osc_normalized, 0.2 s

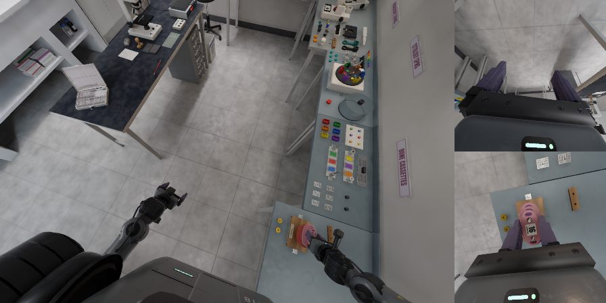R 245 -385 173, 37 -3 -93, 0 -100 3, 36. L 230 291 183, 44 5 -90, 19 97 15, 94. Base. Camera 213 18 984, 34 11 -93, 32 -95 0

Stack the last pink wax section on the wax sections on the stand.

[0.001, -0.003, -0.016, 0.033, 0.033, 0.001, 1.00, 0.000, 0.000, 0.000, 0.000, 0.000, 0.000, -1.00, 0.000, 0.000, 0.000]
